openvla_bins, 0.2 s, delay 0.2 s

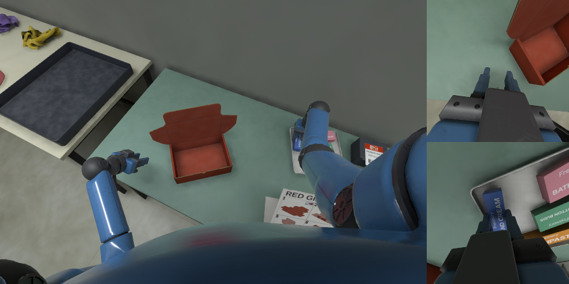R 420 -18 1006, 1 49 87, 96 23 -14, 34. L -298 69 845, 29 -6 95, 89 37 -25, 35. Base. Head -12 61. Camera 903, 0 -48 -88

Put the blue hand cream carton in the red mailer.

109 105 105 109 131 111 82 128 128 128 128 128 128 96 128 128 128 128 128
